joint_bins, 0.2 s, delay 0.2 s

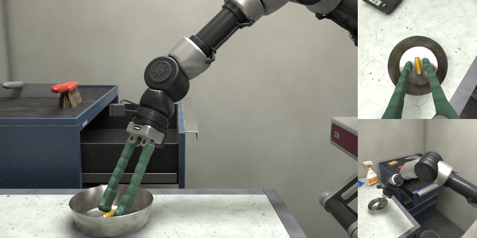R joints -31 59 -15 75 61 27 109, 720 339 27, 37 38 -85, 72 -69 0, 30. Torso joints 193. Camera 608 1029 329, -1 -98 -20, -100 1 0

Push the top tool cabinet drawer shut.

129 108 127 149 127 129 123 80 128
